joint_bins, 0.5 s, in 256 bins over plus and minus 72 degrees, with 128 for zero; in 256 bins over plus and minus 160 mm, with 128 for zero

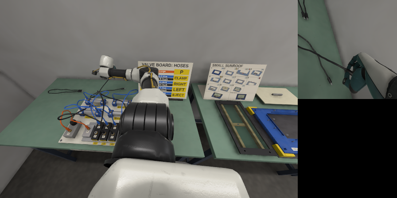R joints -3 71 76 34 -63 44, 349 -754 160, -21 -18 -96, 63 -78 1, 1, tips 18 36 105, 19 57 107, 7 45 63, -10 43 55, -22 42 50. Torso joints 440. Base. Head -85 49. Camera -2 -85 679, 6 -65 -76, -100 -9 0

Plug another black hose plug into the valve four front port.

148 127 136 108 123 80 0 128 128 128 128 128 128 128 128 128 128 128 128 128 128 128 128 128 128 128 128 128
